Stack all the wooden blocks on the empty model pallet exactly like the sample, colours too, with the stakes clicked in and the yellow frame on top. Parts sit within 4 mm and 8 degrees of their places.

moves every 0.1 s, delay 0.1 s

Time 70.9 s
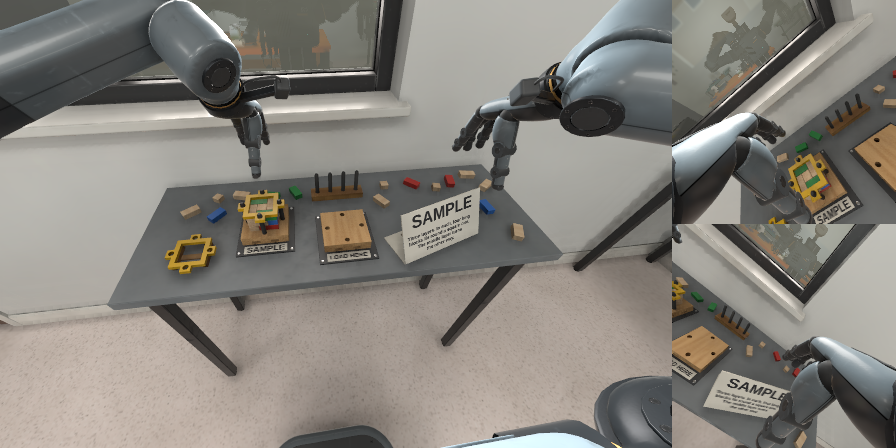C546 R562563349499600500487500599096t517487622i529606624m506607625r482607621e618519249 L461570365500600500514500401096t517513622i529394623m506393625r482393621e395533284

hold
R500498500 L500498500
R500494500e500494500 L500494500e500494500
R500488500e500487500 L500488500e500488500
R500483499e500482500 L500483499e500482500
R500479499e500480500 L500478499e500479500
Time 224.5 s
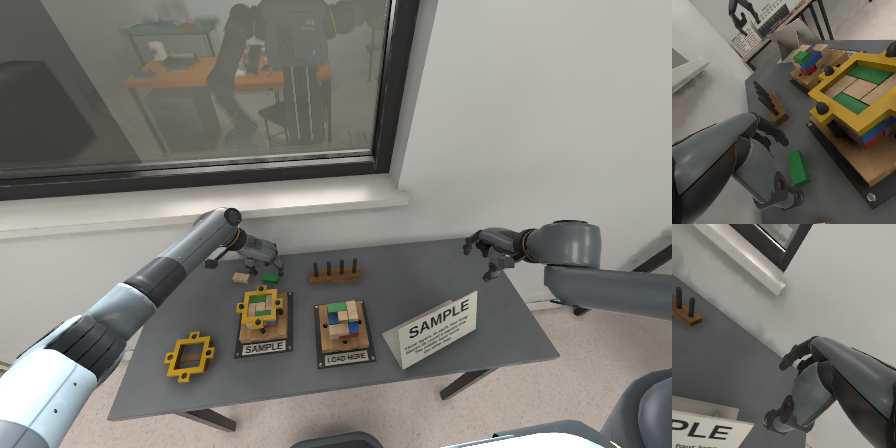C546 R586631344499600500487500599041t517507624i527585625m506544575r487540566e623532252 L447669361500600500400500491041t517493623i527415625m506456574r487460567e410597279

L500501500
L500502500
hold
L500500500
hold
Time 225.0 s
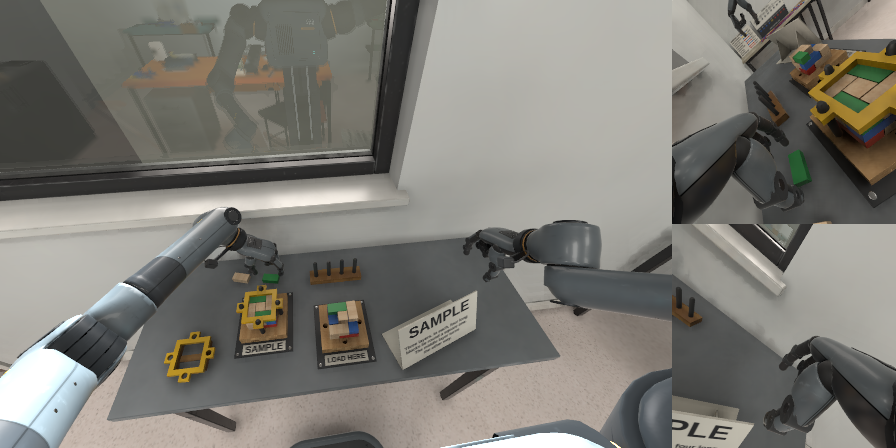C546 R586631344499600500487500599041t517507624i527585625m506544575r487540566e623532252 L447669361500600501400500491041t517493623i527415625m506456574r487460567e410597279

hold
L500499500
L500498499
hold
L500501500
L500502500500499500500
hold
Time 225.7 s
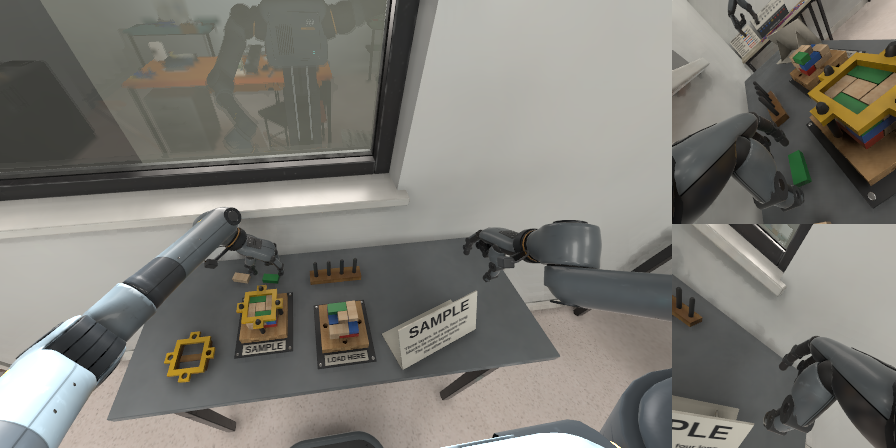C546 R587631344499600500487500599041t517507624i527585625m506544575r487540566e623532252 L447669361500600501400500491041t517493623i527415625m506456574r487460567e410597279

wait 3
L500499500
L500498500499500500500
hold
L500501501
hold
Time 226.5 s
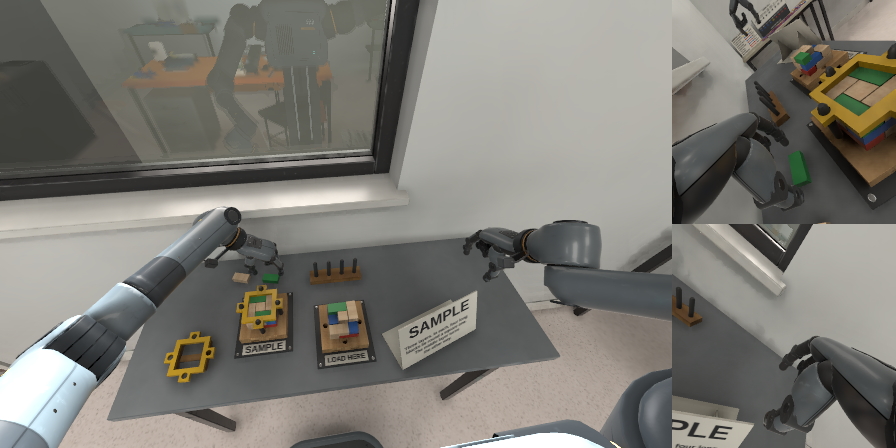C546 R586631344499600500487500599041t517507624i527585625m506544575r487540566e623532252 L447669361500600500401500490041t517493623i527415625m506456574r487460567e410597279

L500501500
hold
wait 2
L500498499
L500497499
L499499499
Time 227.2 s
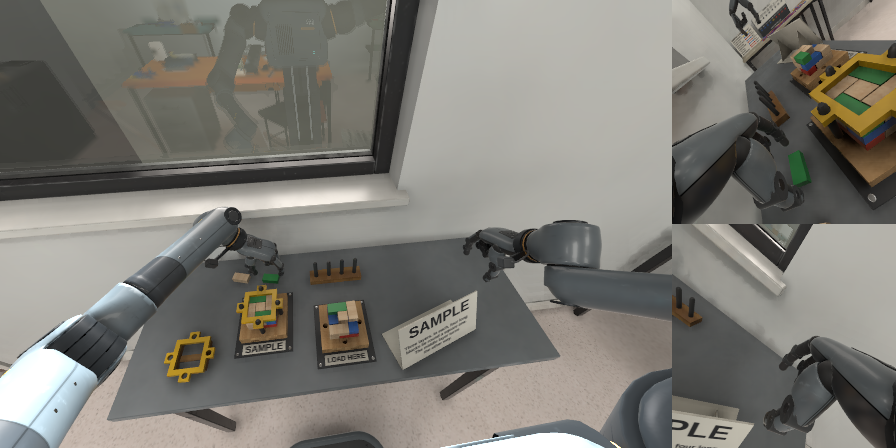C546 R586631344499600500487500599041t517507624i527585625m506544575r487540566e623532252 L447669361500600500401500490041t517493623i527415625m506456574r487460567e410597279

L500502500
L500502500
L500501500
hold
hold
hold
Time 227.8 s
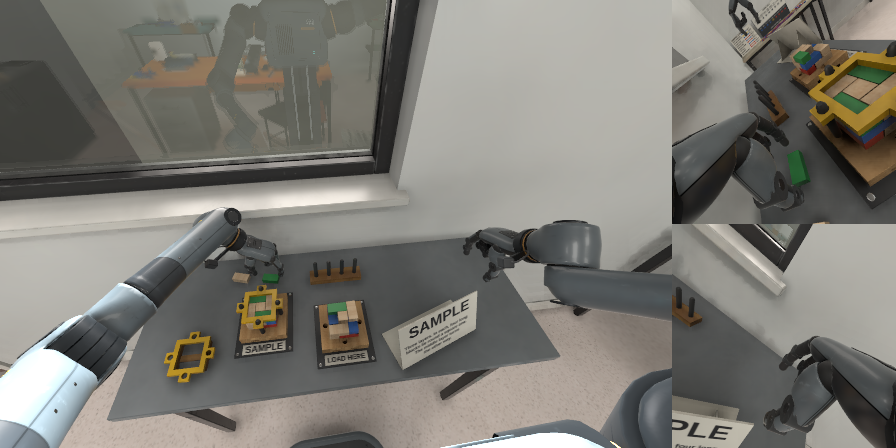C546 R586631344499600500487500599041t517507624i527585625m506544575r487540566e623532252 L447670361500600500401500490041t517493623i527415625m506456574r487460567e410597279

L501502500t500499500
L502504500
L503508501501501501500
L502511501
L502511500500500500500
L500509500
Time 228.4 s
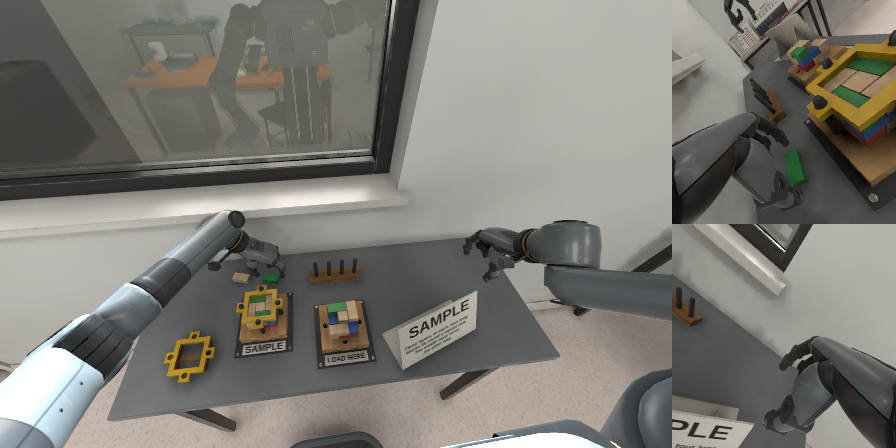C546 R586631344499600500487500599041t517507624i527585625m506544575r487540566e623532252 L448673361499600500400499491040t517492623i527415625m506456574r487460567e412598280

L500506500
L500504500
hold
hold
hold
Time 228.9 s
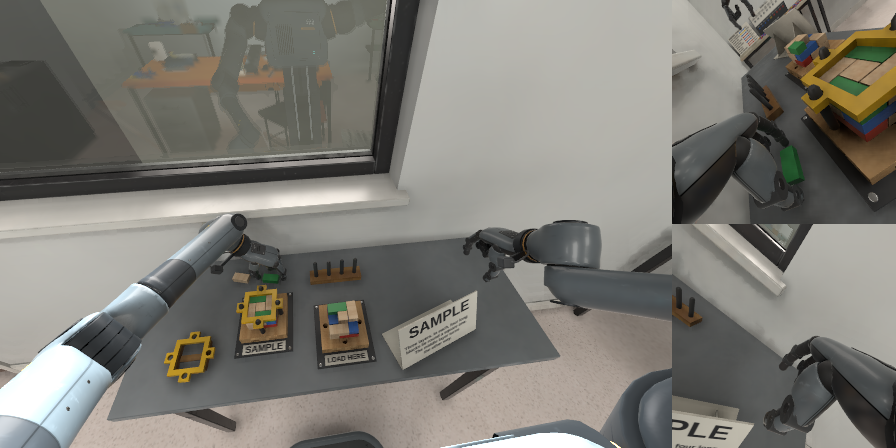C546 R586631344499600500487500599041t517507624i527585625m506544575r487540566e623532252 L448676361500600500400500491040t517492623i527415625m506456574r487460567e414598280

Lt500496500i499506500
Lt500490500i499511500
Lt500489500i499511500
Li499505500
Lt501502500
Lt501497500i499507499m500500499r500500498
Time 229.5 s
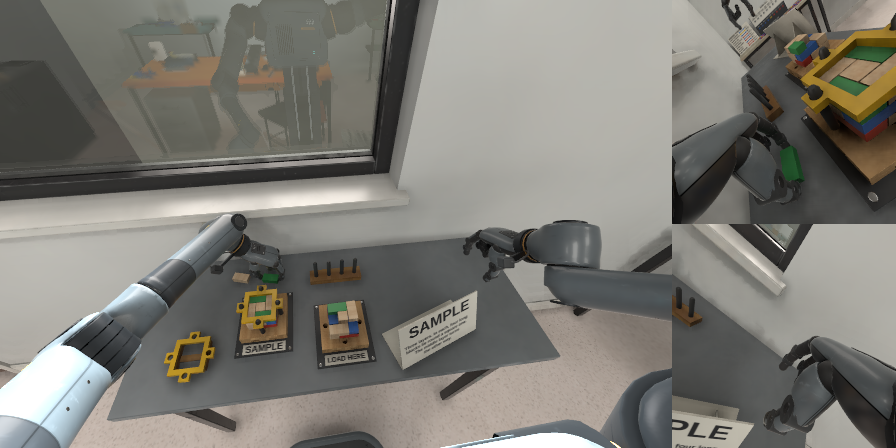C546 R586631344499600500487500599041t517507624i527585625m506544575r487540566e623532252 L448676361500600500400500491028t516485624i526423625m506456574r487460567e414598280

Lt501492499i499512498m500500497r500500497
Lt501488499i499512498
L500497500t501485498i499514497m500500497r500500497
L500492500m500500497r500500497
L500482499m500500497r500500497
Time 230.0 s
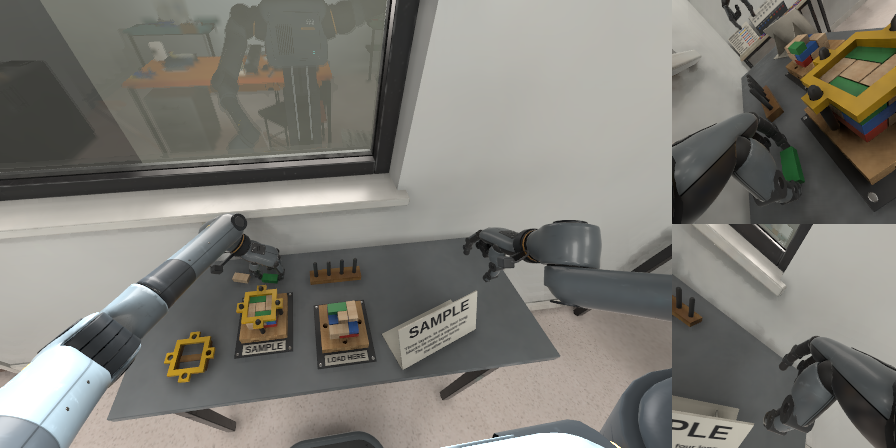C546 R586631344499600500487500599041t517507624i527585625m506544575r487540566e623531252 L448676361499600500400499491028t516485624i526426625m506456571r487460563e414598280

L502471498500499500500m500500497r500500497
L508462493500498500500
L518456485500498499500t503486498m500500497r500499497
L528458478500497499500
L538463472499496500500
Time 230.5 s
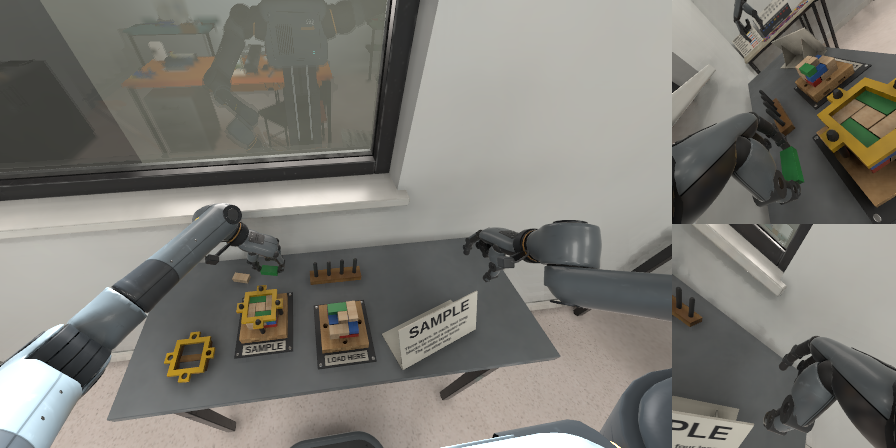C546 R587631344499600500487500599041t517507624i527585625m506544575r487540566e623531252 L452659358500600501401500488027t515485623i526426625m506456567r487459559e405597274

L544471467499496500500m500499498r500499499e489502486
L546479465500496500500
L548486463500496499500
L549491464499496499500
L549497463499497500500
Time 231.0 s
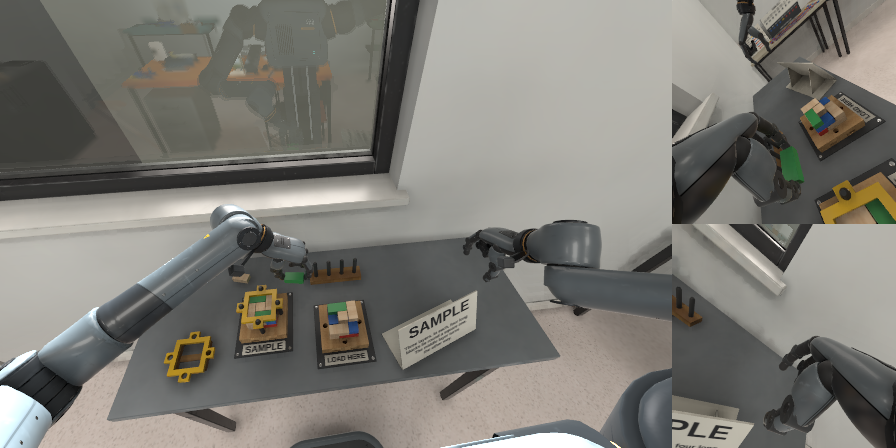C546 R586631344499600500487500599041t517507624i527585625m506544575r487540566e623532252 L475644341499600501402499480028t516485623i526426625m506455564r487458557e400599267

L549502463500497499500
L546507465500496499500
L541511470500496499500
L533516476500497500500
L522519483500497500500
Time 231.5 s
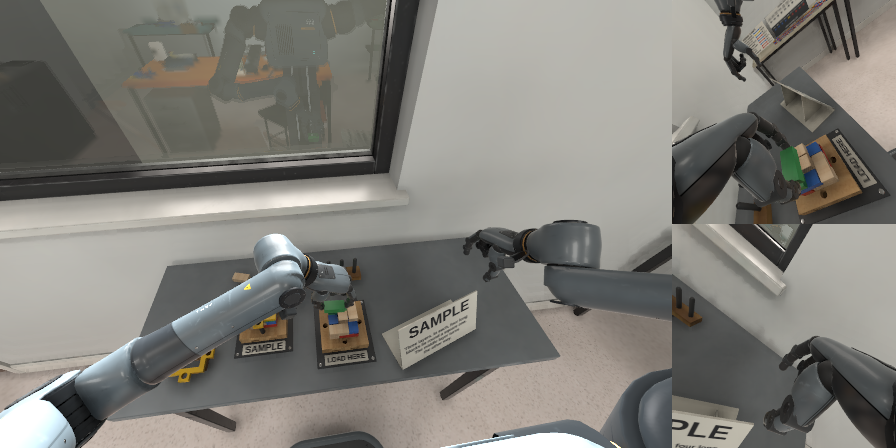C546 R586631344499600500487500599041t517507624i527585625m506544575r487540566e623532252 L501646322500600500404500474028t516485623i526426625m506455564r487458557e408608263

L513518489
L506513495
L502508499
L500503500
L500501500500499500500
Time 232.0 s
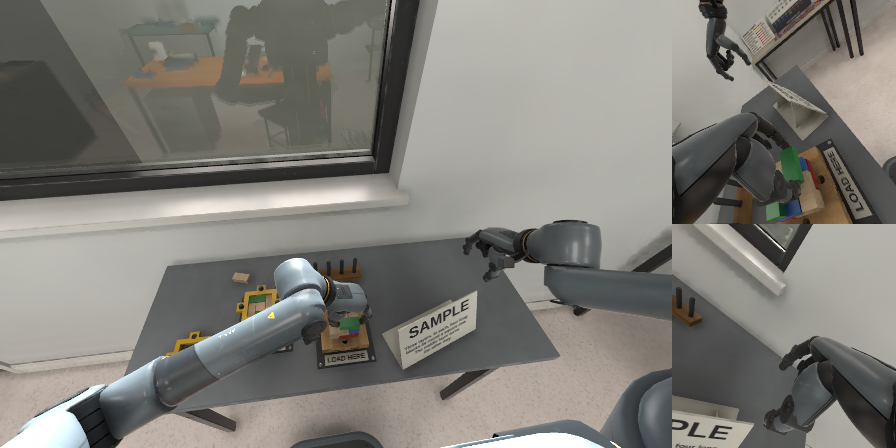C546 R586631344499600500487500599041t517507624i527585625m506544575r487540566e623531252 L508654317500600500404500471028t516485623i526426625m506455564r487458557e413612260

hold
hold
hold
L500502500500499500500
L500505500500497500500
L500508500
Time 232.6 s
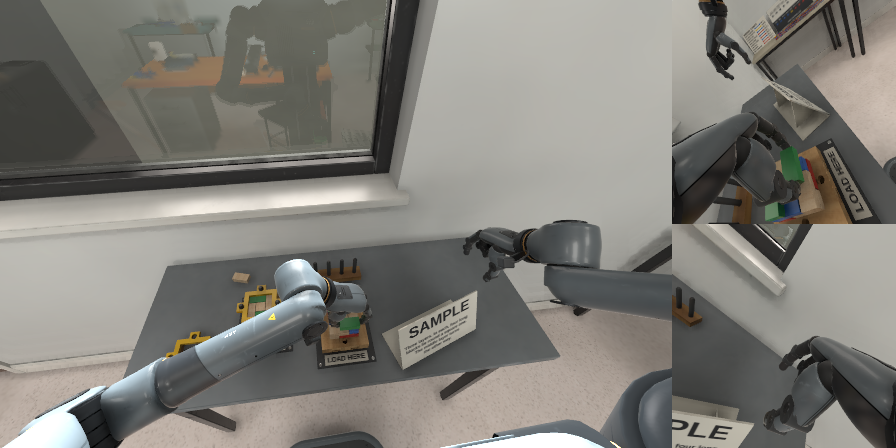C546 R586631344499600500487500599041t517507624i527585625m506544575r487540566e623531252 L508655317500600500405500470028t516485623i526426625m506455564r487458557e413613260

L500510501
L500508502
L500506502
L499505501t504487498m500500499r500499499
L499503500
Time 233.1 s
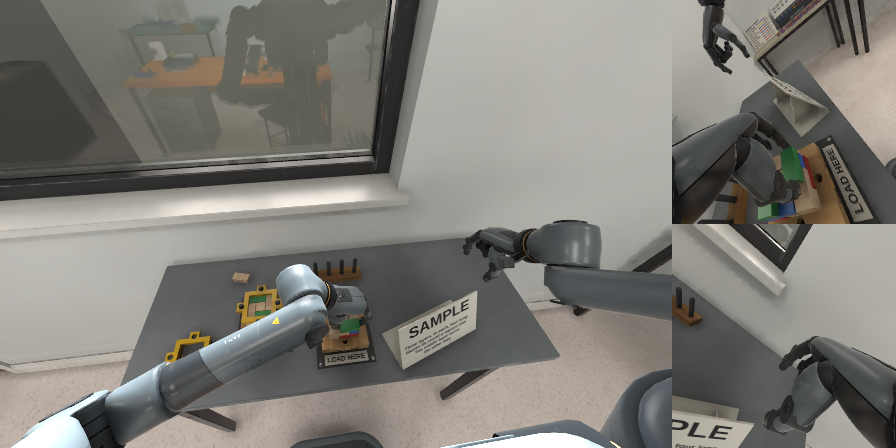C546 R586631344499600500487500599041t517507624i527585625m506544575r487540566e623531252 L508659317500600500405500468028t516485623i526426625m506455564r487458557e414614259

L500502500
hold
Lt502486498
hold
L499500500
hold
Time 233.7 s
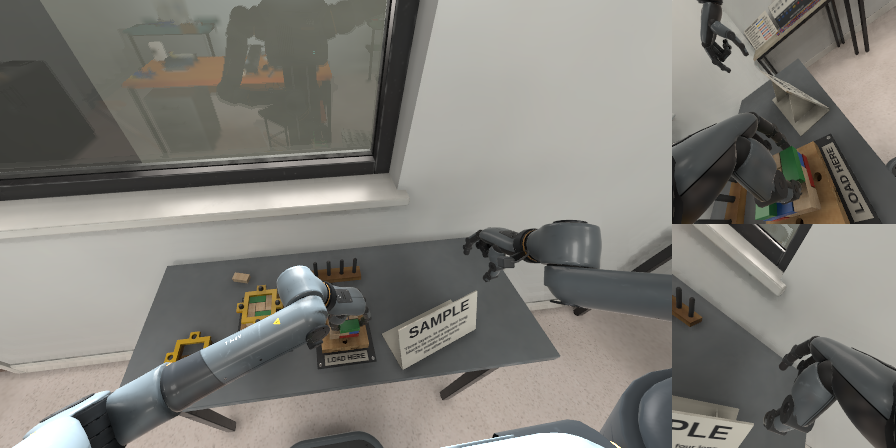C546 R586631344499600500487500599041t517507624i527585625m506544575r487540566e623532252 L508660318500600500405500468028t517485623i526426625m506455563r486457556e414614258

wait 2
L500501500t500493500i499507499
Lt501500500i500501500
Lt500501500i500499500
Lt500501500i500498500
Lt500502500i500498500
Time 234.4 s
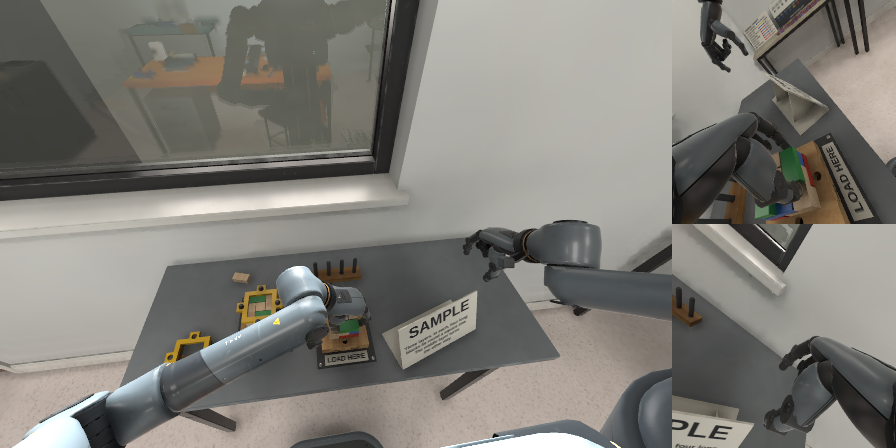C546 R586631344499600500487500599041t517507624i527585625m506544575r487540566e623531252 L507660318499600500405500468031t517487623i526425625m506455563r486457556e414614258

Lt500502500i500497500
L500499500t500507500i501491500m500501504r500502504
L500496500t500512500i501486500m500502507r500503506
L500490500t500513500i501485500m500501508r500502507
L498483500m500500506r500501506
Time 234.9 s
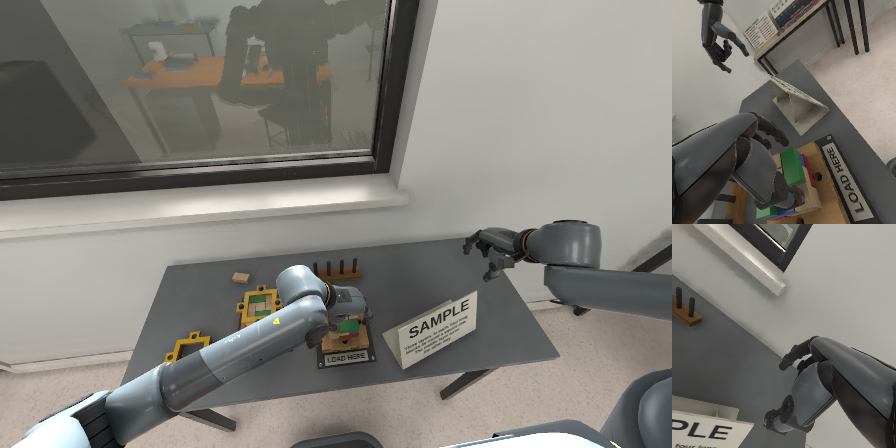C546 R586631344499600500487500599041t517507624i527585625m506544575r487540566e623532252 L508659318500600500405500468046t517497624i527412625m506457568r487459561e414614259

L490476504501502500500t500504500m500499505r500500504
L480473510502503500500r500500503
L465476517503504500500m500500502
L453481523504505500500
L447487526503506501500e472479498
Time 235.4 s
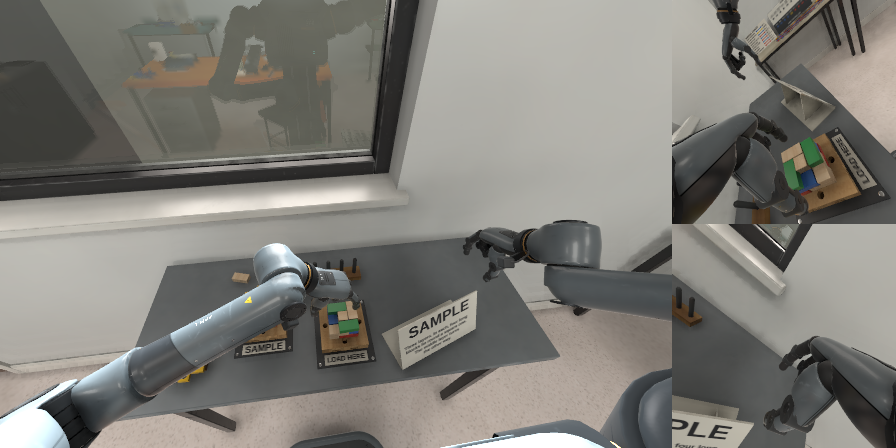C546 R586631344499600500487500599041t517507624i527585625m506544575r487540566e623532252 L496647323500600504404501472055t517503624i528405625m506456575r487460566e406608261

L446492527503505501500
L445497528503505500500
L444500529503505500500
L445503528503505500500
L445506527503505500500
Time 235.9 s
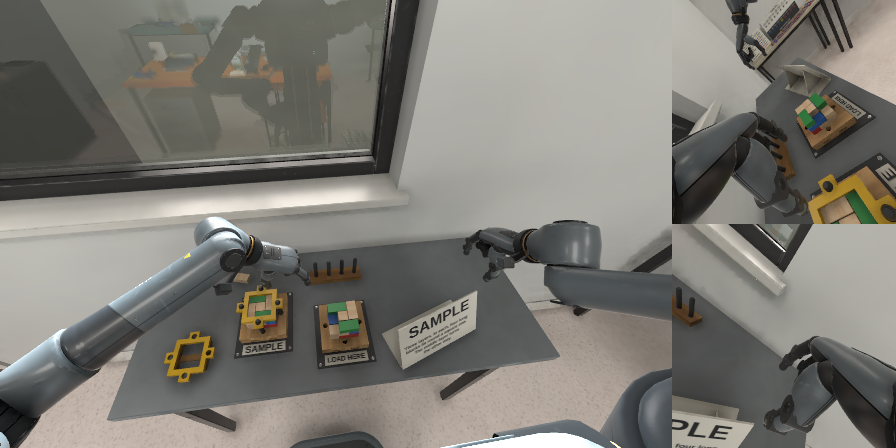C546 R586631344499600500487500599041t517507624i527585625m506544575r487540566e623532252 L466644339500599511402502482055t517503624i528405625m506456575r487460567e393597259

L445510528503504500500
L446514527503504500500
L448519526503505501500
L451524525504505501500
L459528521504504500500
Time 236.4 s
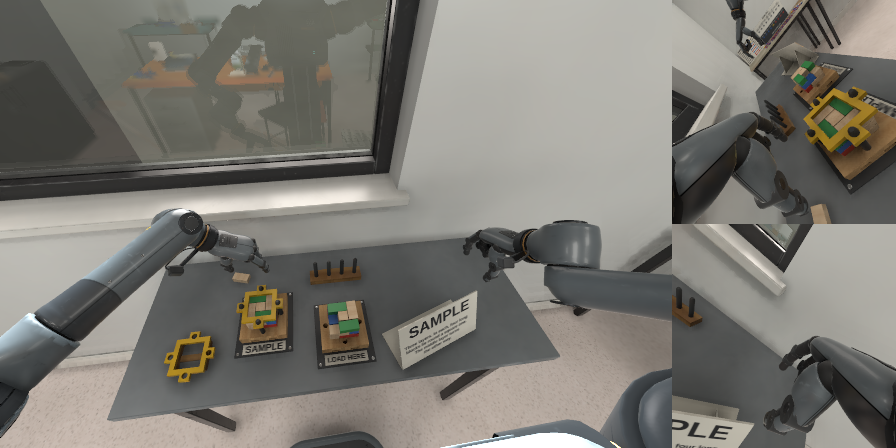C546 R587631344500600500487500599041t517507624i527585625m506544575r487540566e623532252 L439650352502599516401503491055t517503624i528405625m506456575r487460567e391592262

L467532516503504500500
L478531511502503501500
L487527506502502501500
L494518503
L498511501
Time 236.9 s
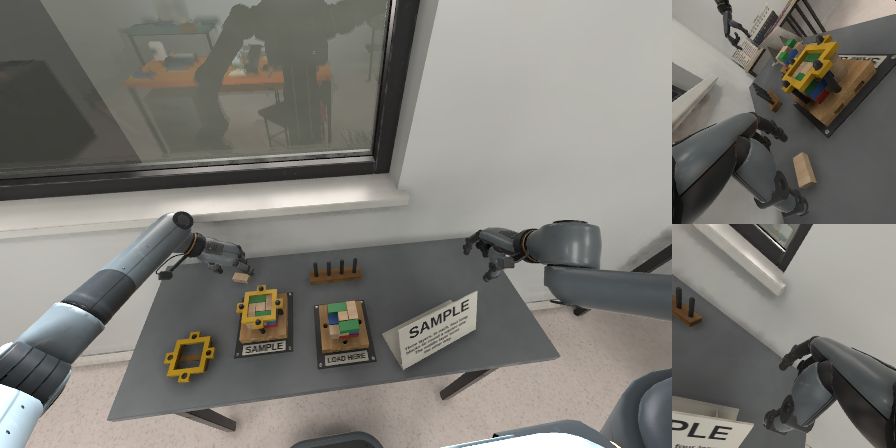C546 R587631344500600500487500599041t517507624i527585625m506544575r487540566e623531252 L423667360504598520400504498055t517503624i528405625m506456575r487460567e398595269

L500505500
L500503500
L500501500
hold
hold
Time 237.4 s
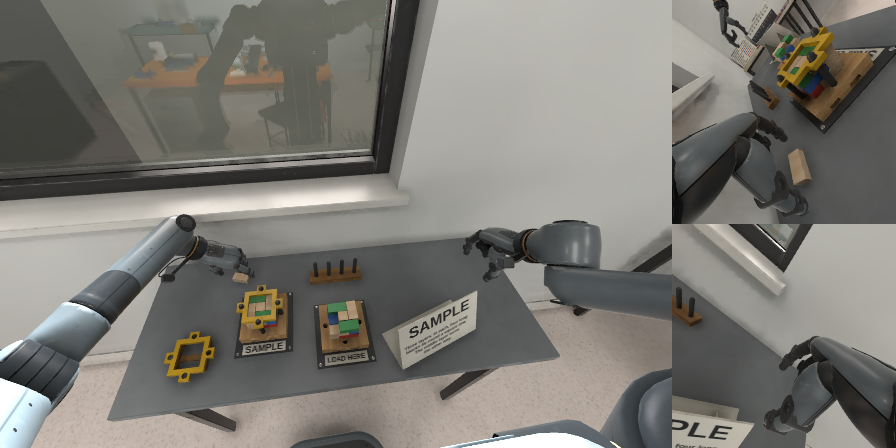C546 R587631344499600500487500599041t517507624i527585625m506544575r487540566e623532252 L423669360503598521400504497055t517503624i528405625m506456575r487460567e399596270

hold
L501504501t500495500i499505500
L502508502t500489500i499510500
L503511502t500488500i499511500
L504511503t500489500i499511500
L503509502t500489500i499511500
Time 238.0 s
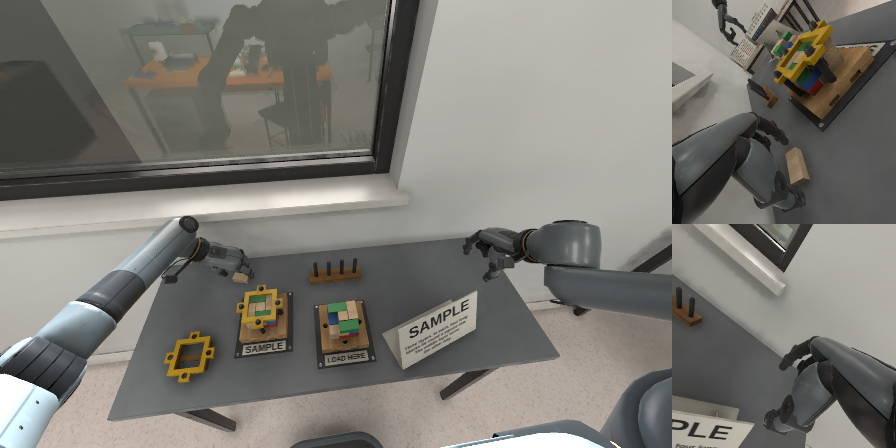C546 R586631344500600500487500599041t517507624i527585625m506544575r487540566e623532252 L424673361503598521400504497042t517494624i527414625m506456575r487460567e401596271

L501506501t500490500i499510500
Li500505500
Lt501502500
Lt501497499i499508498m500500498r500500498
Lt501492499i499513497m500500497r500500497
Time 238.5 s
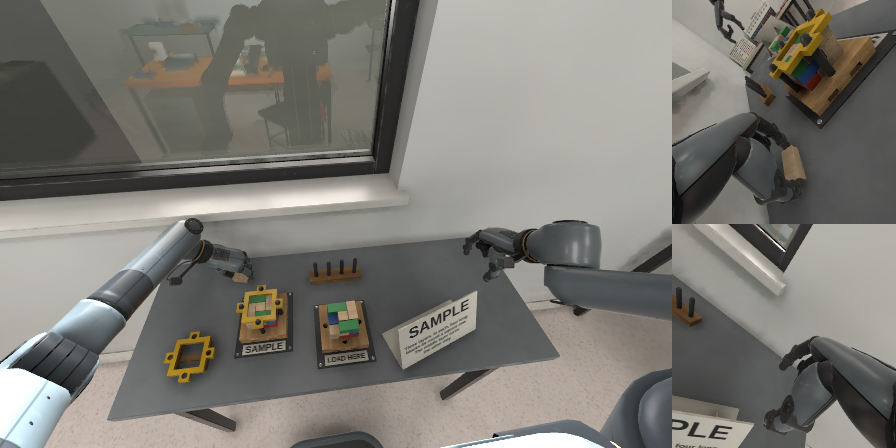C546 R586631344499600500487500599041t517507624i527585625m506544575r487540566e623532252 L425675361503598521400504497029t516485624i526423625m506456575r487460567e403597273

Lt501489499m500500497
Lt501485498i499513498m500500497r500500497
Lm500500497r500500497
Lm500500497
Lm500500497r500500497
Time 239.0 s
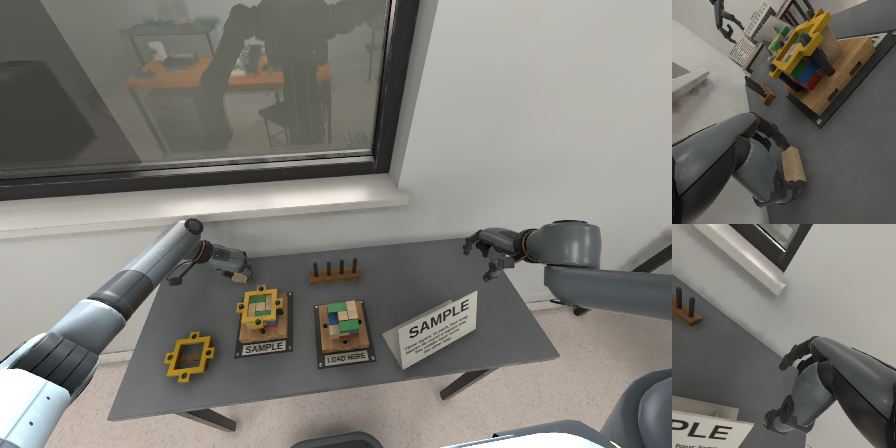C546 R586631344499600500487500599041t517507624i527585625m506544575r487540566e623532252 L425675361503598521400503497028t516485623i526426625m506456570r487460562e403597273

L500496500
L500489499t503487498m500500497r500499497
L501479499500498500500
L503470498500495500500t503487499i499514497m500500497r500499498
L508461494500489500500
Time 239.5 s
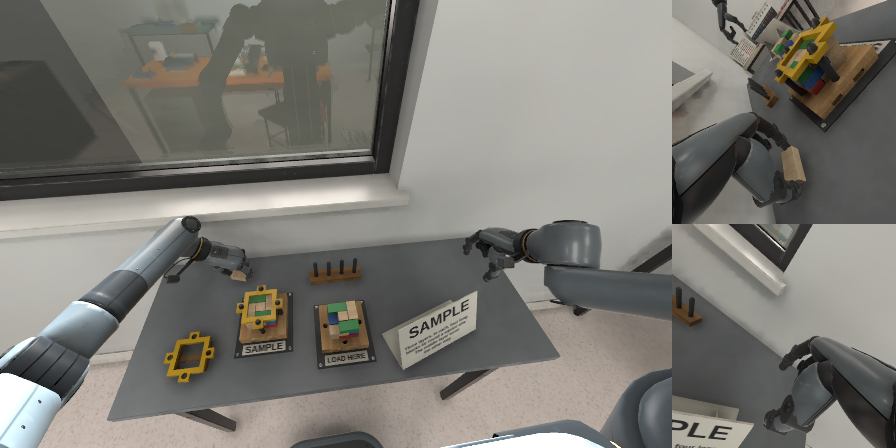C546 R586631344499600500487500599041t517507624i527585625m506544575r487540566e623531252 L425672361503598521400503497028t516485623i526426625m506456566r487459558e400596270

L515457489500483499500
L524461483500478499500m500499499r500499499
L531467478500476500500
L537474475500475499500
L540481474500475499500
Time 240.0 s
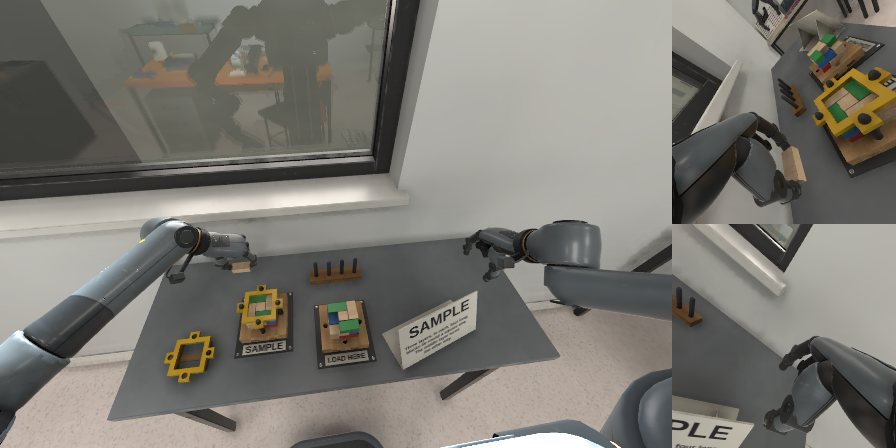C546 R587631344499600500487500599041t517507624i527585625m506544575r487540566e623532252 L434650354495598520407503464028t516485624i526426625m506455564r486458556e389594255

L542487473500475499500
L542490473500474499500
L542494473500474500500
L542497473500474500500
L542500473500474500500
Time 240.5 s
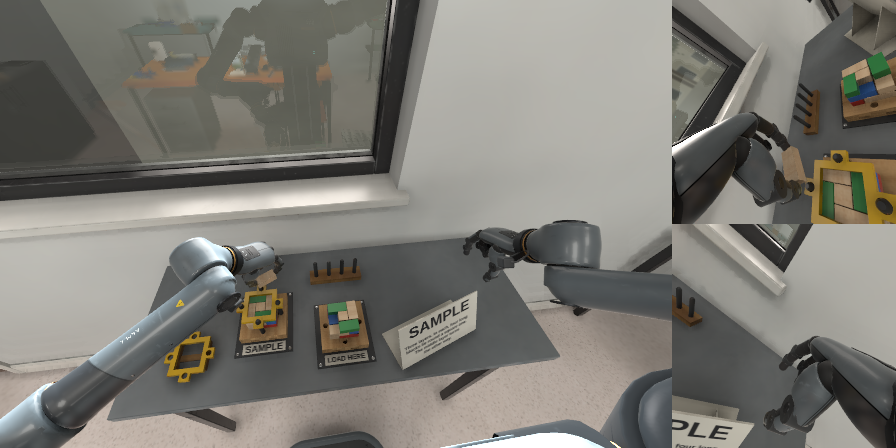C546 R587631344500600500487500599041t517507624i527585625m506544575r487540566e623532252 L456643340487598516434503425028t516485624i526426625m506455563r486458556e395606243

L542502473500474500500
L542505473500474500500
L541508474499474500500
L539511475499474501500
L538513476500474501500
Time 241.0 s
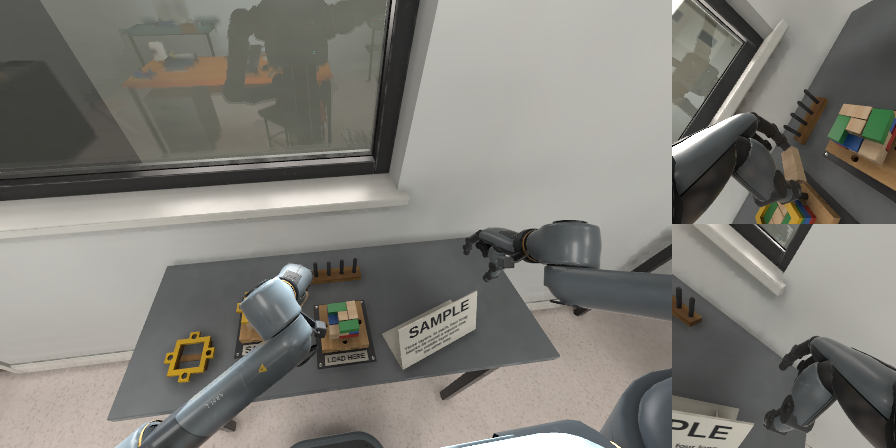C546 R586631344500600500487500599041t517507624i527585625m506544575r487540566e623532252 L478644325482598508477504403028t516485624i526426625m506455563r486458556e419622238

L533513479500476500500
L527513482499479500500
L519513488499483500500
L512512492500487500500e519501501
L505509496500491500500
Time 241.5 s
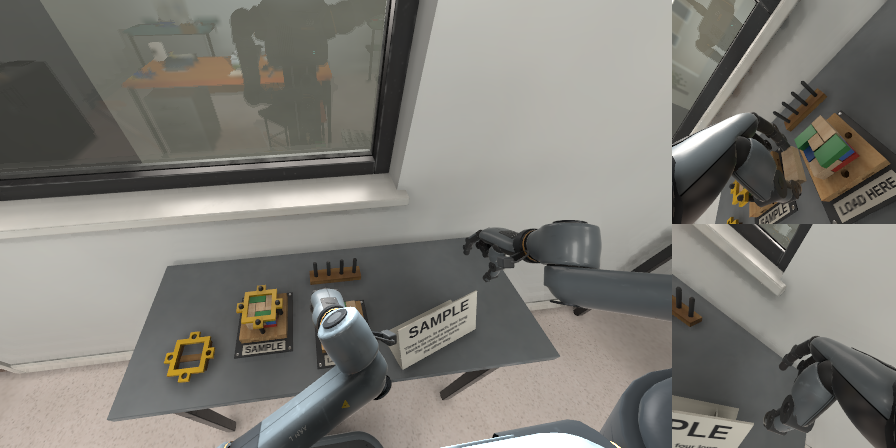C546 R586631344499600500487500599041t517507624i527585625m506544575r487540566e623532252 L494651314480598499520504402028t516485624i526426625m506455563r486458556e441626235

L502506499500495500500
L500503500
L500501500500499500500
hold
L500500500
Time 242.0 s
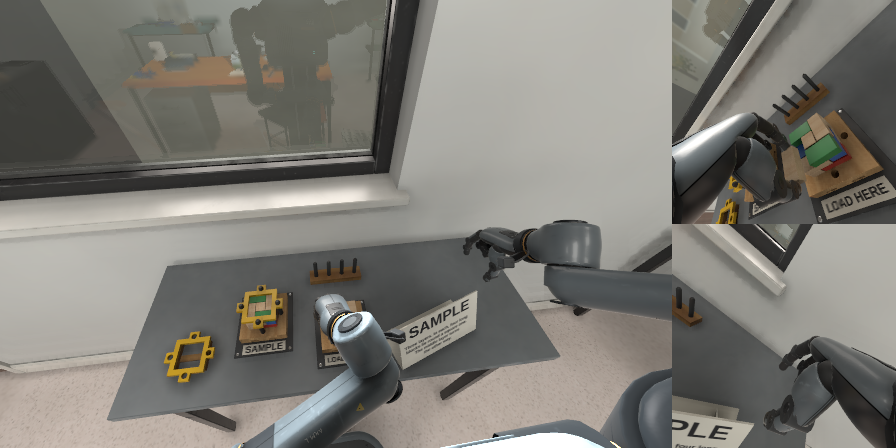C546 R586631344499600500487500599041t517507624i527585625m506544575r487540566e623531252 L496654313480598498529504404028t516485624i526426625m506455563r486458556e445626235

hold
hold
L501503501
L502505502499499500500
L501507502
L501509501
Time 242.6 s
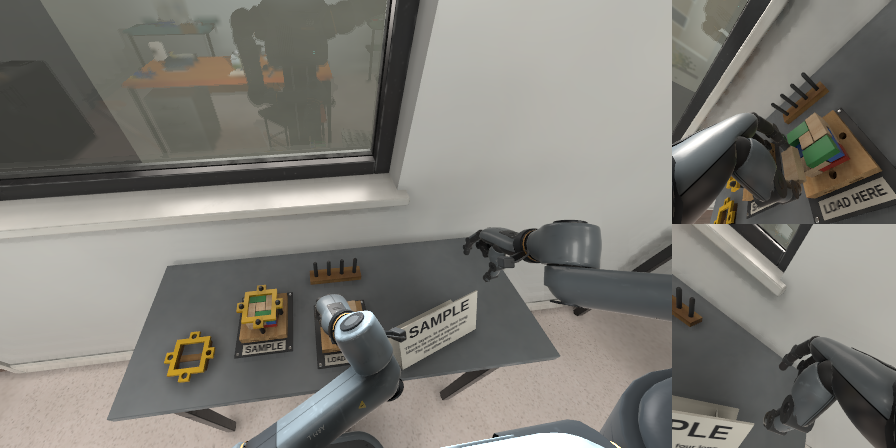C546 R587631344499600500487500599041t517507624i527585625m506544575r487540566e623532252 L497655313480598497530503405028t516485624i526426625m506455563r486458556e445626236

L501508500
L501506500
L502504500
L502503500
L501502500t504486498
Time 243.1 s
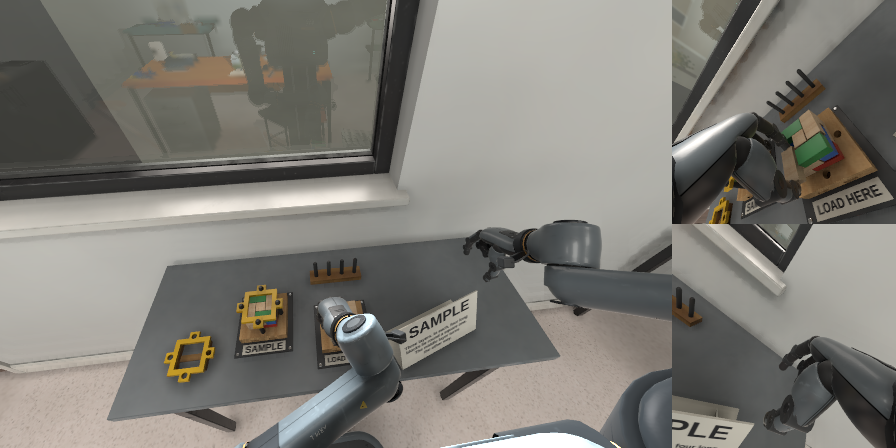C546 R587631344499600500487500599041t517507624i527585625m506544575r487540566e623531252 L497659314480598497530503405028t516485624i526426625m506455563r486458556e446626236

hold
L499501500
Lt502487498
L499501499
hold
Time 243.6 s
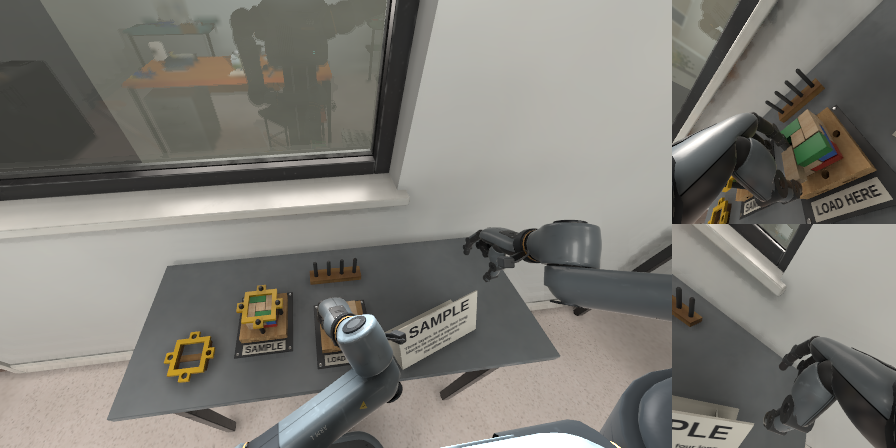C546 R586631344499600500487500599041t517507624i527585625m506544575r487540566e623531252 L497660314480598497530503405028t518486623i526426625m506455563r486458556e446626236

L500500500
hold
Lt501489499i499511498
L500500500t501496500i500504500
Lt500501500i500499500
Lt500501500i500499500
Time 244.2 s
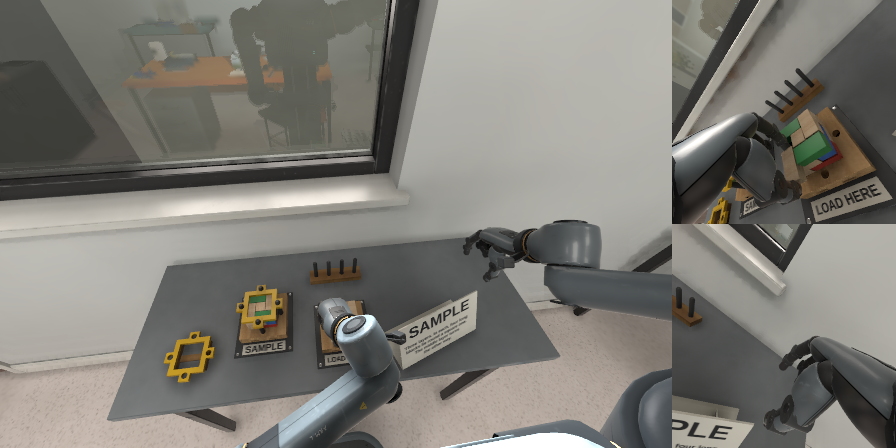C546 R586631344499600500487500599041t517507624i527585625m506544575r487540566e623531252 L497660314480598497530503405029t517486624i526425625m506455563r486458556e446626236

Lt500502500i500498500
Lt500502500i500498500
Lt500503500i500498500
Lt500501500i500497500m500500502r500501502
L500500500501500500500t500499500m500501506r500501505
L500498498507500501500t500498500m500502507r500501505
L500496497513500502500m500501507r500501506
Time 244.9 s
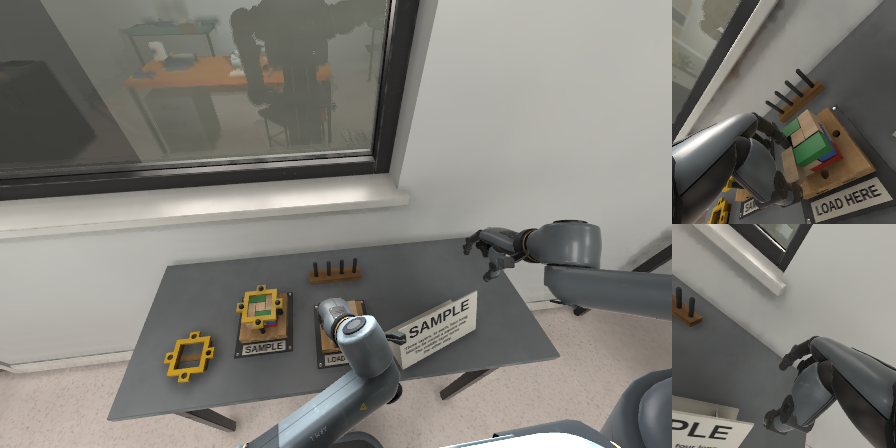C546 R586631344499600500487500599041t517507624i527585625m506544575r487540566e623531252 L497660314479598499530505405034t517489624i526421625m506456567r487459560e445626235

L499495496516500502500m500500505r500501505
L499496496516500502500m500499504r500501504
L499498499511500501500
L499500504r500500501
L499500508r500500501
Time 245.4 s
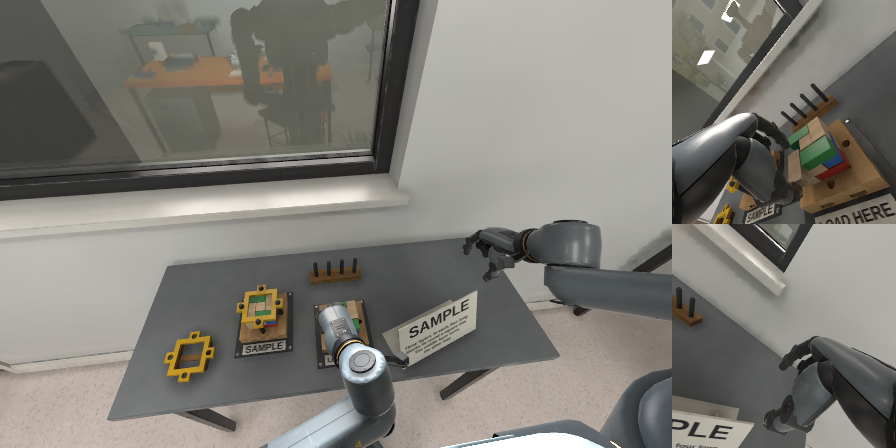C546 R587631344499600500487500599041t517507624i527585625m506544575r487540566e623532252 L497657313476595522529529409033t517488624i527420625m506456574r487460566e440627233

L499500509
L499500508
L499500506
hold
L500500502
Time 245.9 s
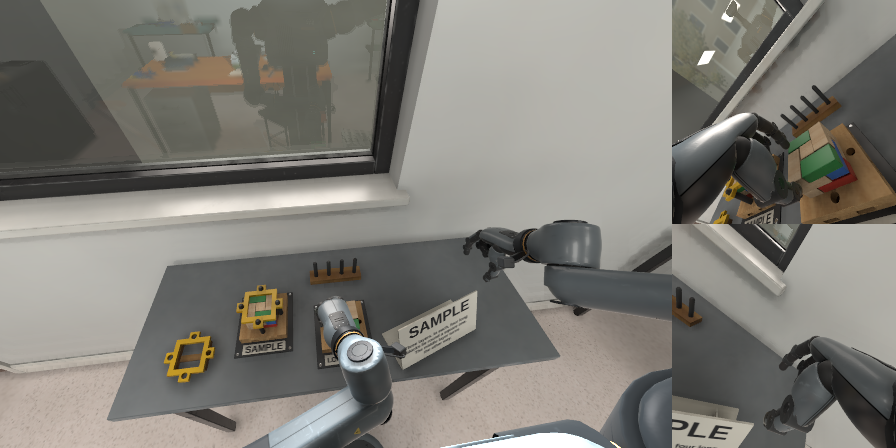C546 R586631344499600500487500599041t517507624i527585625m506544575r487540566e623531252 L496658317476595522530529409033t517488624i527420625m506456575r487460567e440626235

hold
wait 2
Ri500501500m500500501
Rt500496501i501506501m500501510
Rt500489501i501513501m500511531
Rt500484499i501514500m500540546
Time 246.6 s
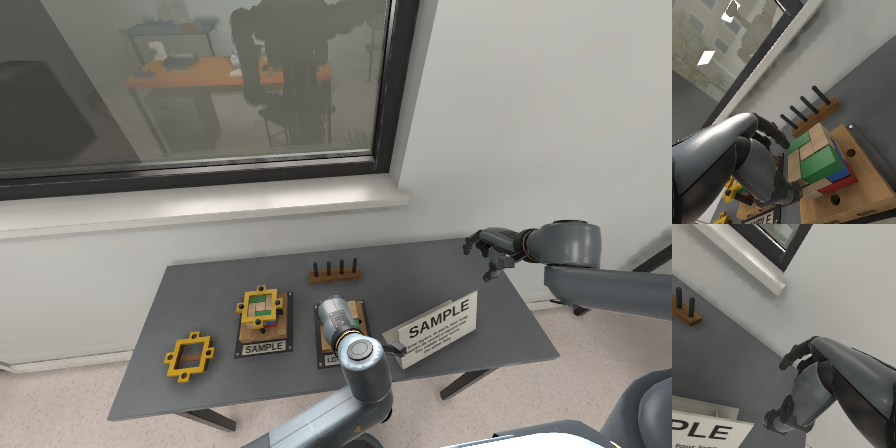C546 R586631344499600500487500599043t516506624i527587625m506544578r487540566e623531252 L497658318476595522530529409033t517488624i527420625m506456575r487460567e440626235

Rt501485497i501511498m500553538
Ri501508497m500549517
Rm500529502
Rm500513499
Rt500499500
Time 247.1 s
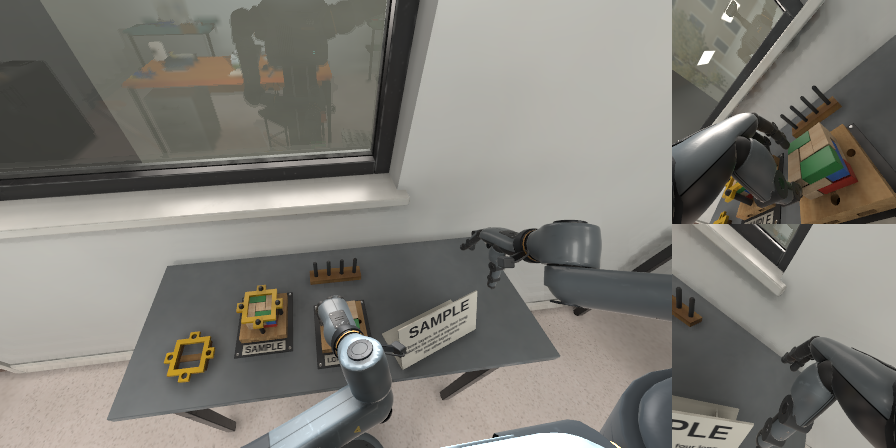C546 R586631344499600500487500599096t517488622i529601625m506602625r487540566e623531252 L497658318476595522530529409033t517488624i527420625m506456575r487460567e440626235

Rt500504502i500501500m500499500 Lt500501500i500499500
R496500501500499500500t500514502i500496500m500493500 L499499498t500505500i501495500
R491500502501497500500t500517502i499490500m500489500 L499497496
R481500505501496500500t500514501i499490500m500489500 L500494497e498499502
R470500508501496500500t500510500i499491500m500489500 L500490499
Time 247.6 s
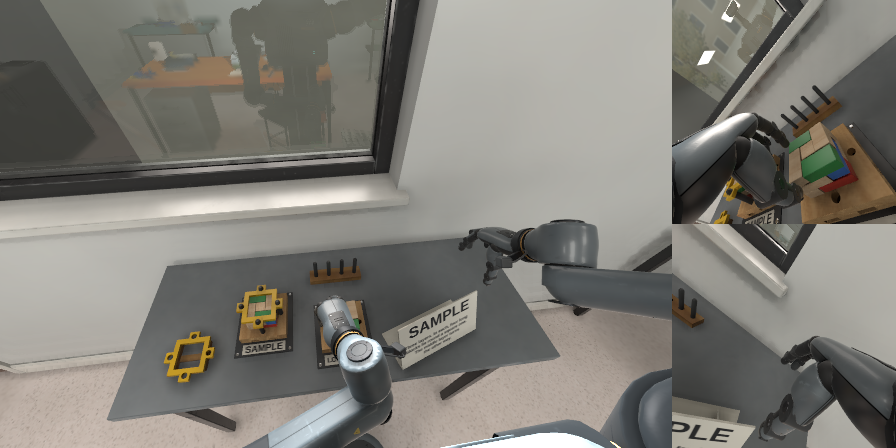C546 R585631344500600500485499599082t517499624i528596625m506600625r487540566e623532253 L496657317476595522530529409038t517491624i527417625m506456575r487460567e440626235

R458501512501494500500t500510500i499490500m500488500 L496481501i500499500
R448502515501493500500t500512500i499490500m500488500 L491472503499501499500
R443503516502493500500t500511500i499491500m500488500 L478468508498502498500
R440504516502494500500t500509500i499490500m500488500 L462468514497502497500
R440506516502494501500t500508499i499488499m500488499e482512548 L450471515496503497500e470496499
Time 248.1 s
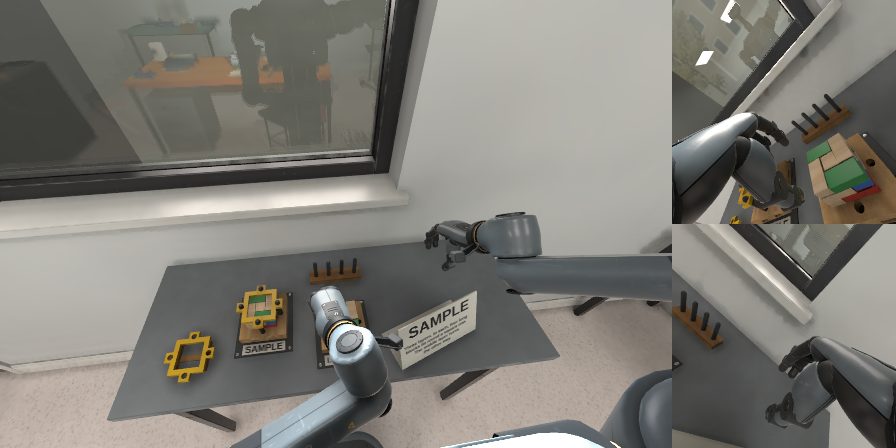C546 R561632351499600503474497597049t517516624i527581625m506581625r487540566e620536270 L492646318478595521529527408041t517493623i527415625m506456575r487460567e437626236

R441508516502493501500t500499499i500498499m500499499e477512548 L445476514497503497500e466494496
R441510517502493500500t500504499i500496499m500497499r500500499 L442480513497503497500e465492492
R443513516502493500500t499501500i500496500m500497500r500500501 L441483511497503497500
R449517514502494501500t500503500i500496500 L440485508497502498500
R455520512501494501500t500503500i500497500m500496500r500500501 L439487505497502498500
